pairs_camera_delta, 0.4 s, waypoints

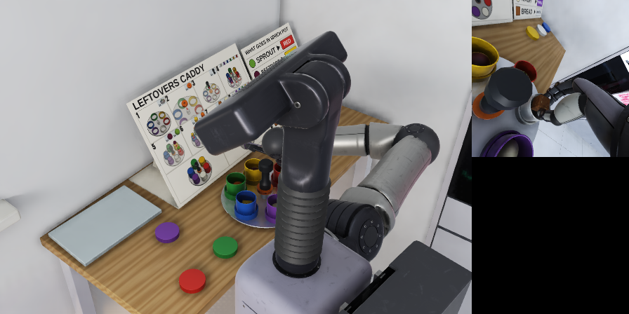R 153 60 1354, 1 79 61, 71 -44 56, 18, tips 13 24 104, 21 57 106, 5 53 104, -8 35 49. Base. Camera 950, 0 -79 -61

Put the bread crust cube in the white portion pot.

position x=+1 y=+0 z=+1 grip=+7 thumb thumb_x=+0 thumb_y=-4 thumb_z=+0 index index_x=+0 index_y=+4 index_z=+0 middle middle_x=+0 middle_y=+5 middle_z=+1 ring ring_x=+0 ring_y=+0 ring_z=+1 | base forward=+0 left=+0 turn_left=+0.0
